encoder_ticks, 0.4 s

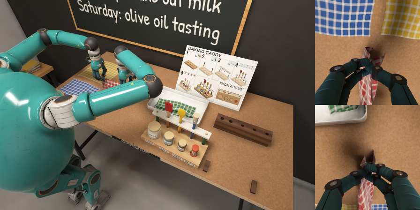R joints 100 68 -68 113 93 -89 -116, 473 -181 121, 5 1 -100, -100 -5 -5, 0, tips 0 -9 143, 12 4 141, -12 0 146. L joints 110 42 -73 101 -89 90 85, 468 16 119, 5 0 -100, 100 4 5, 0, tips 0 4 142, 12 -4 144, -12 -1 146. Torso joints 420. Base. Camera -160 -757 828, 60 36 -71, 51 -86 0
3189,2827,1269,3329,3106,1040,731,0,0,-9,143,12,4,141,-12,0,146,3295,2526,1215,3193,1041,3071,3015,0,0,4,142,12,-4,144,-12,-1,146,420,0,0,2048

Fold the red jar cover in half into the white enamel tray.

3170,2804,1256,3293,3038,1075,714,0,0,11,131,12,-1,139,-12,-22,133,3281,2517,1193,3163,973,3038,2987,0,0,-16,130,12,10,136,-12,22,133,420,0,0,2048
